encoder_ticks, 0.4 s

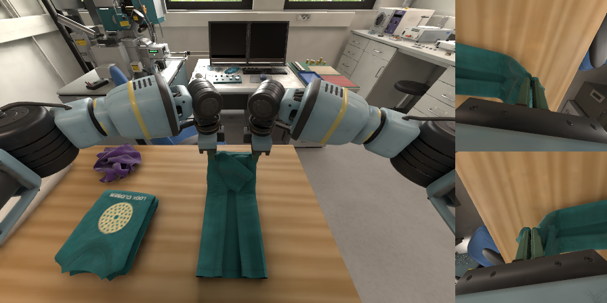R joints 114 23 -86 88 82 -91 -25, 561 -90 132, 11 0 -99, -99 1 -11, 4. L joints 117 17 -91 83 86 -87 -24, 566 54 133, 10 0 -99, 99 1 10, 7. Torso joints 407. Base. Head 0 45. Camera 195 0 515, 71 0 -70, 0 -100 0
3342,2309,1073,3050,2976,1018,1766,4,3385,2243,1012,2990,3022,1061,1776,7,407,0,0,2048,2049,2557

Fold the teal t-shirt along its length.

3361,2357,1091,3221,2980,986,1886,0,3411,2293,1030,3170,3015,1029,1903,6,407,0,0,2048,2049,2558
